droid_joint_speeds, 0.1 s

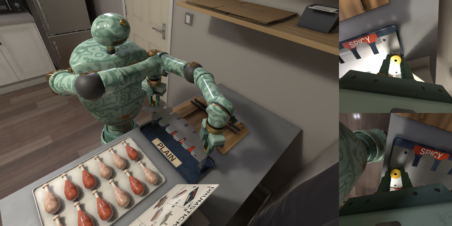R joints 125 -9 -89 101 -99 100 -46, 307 115 186, 0 -1 -100, 83 56 0, 26. L joints 115 11 -101 40 -114 116 58, 665 157 186, 0 0 -100, 92 -38 0, 26. Torso joints 243. Base. Camera 901 -226 754, -58 44 -68, 56 83 6

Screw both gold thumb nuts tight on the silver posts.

[-0.06, 0.00, 0.04, -0.01, -0.09, 0.10, 2.07, 1.00, 0.05, -0.02, -0.16, -0.03, 0.19, -0.06, -2.14, 1.00, 0.000, 0.000, 0.000, 0.00]
